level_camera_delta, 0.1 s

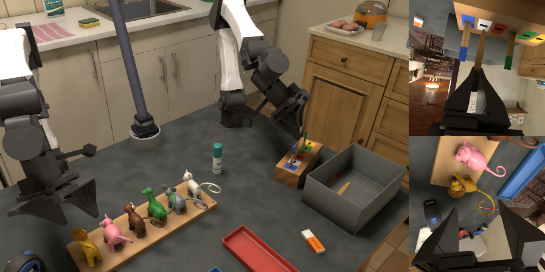R -251 511 469, 32 85 -42, 92 -39 -9, 75. L 249 501 745, 66 58 -48, 58 0 81, 11. Camera 637, 0 56 83, 100 0 0

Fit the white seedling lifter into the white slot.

R500500500 L500503499500500500490
